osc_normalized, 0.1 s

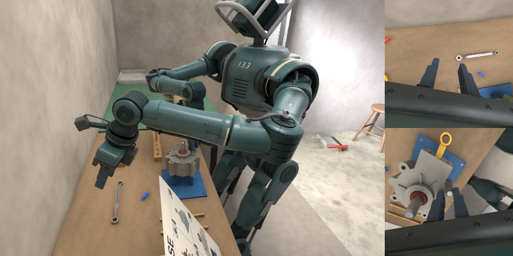R 302 62 140, -1 0 -100, -86 -50 1, 17. L 615 254 221, 35 -23 -91, -53 -85 1, 38. Base. Camera 606 782 598, -34 -83 -44, -93 37 2

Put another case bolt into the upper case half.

[0.002, 0.000, 0.037, 0.000, 0.000, 0.000, 0.69, 0.000, 0.000, 0.000, 0.000, 0.000, 0.000, 0.32, 0.000, 0.000, 0.000]
